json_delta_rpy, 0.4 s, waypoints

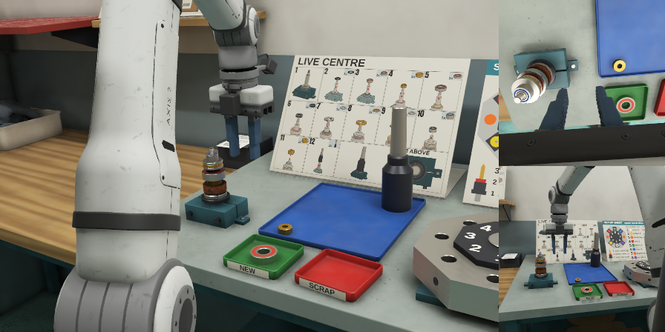R 525 209 152, 0 0 -100, 5 -100 0, 35. Base. Camera -218 -379 446, 75 58 -32, 60 -80 -6

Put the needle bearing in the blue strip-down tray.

{"arm": {"position": {"x": -1.6, "y": 72.9, "z": 11.3}, "rotation": {"roll": 0.1, "pitch": 0.1, "yaw": 0.0}}, "base": {"forward": -0.1, "left": 0.0, "turn_left": 0.0}}
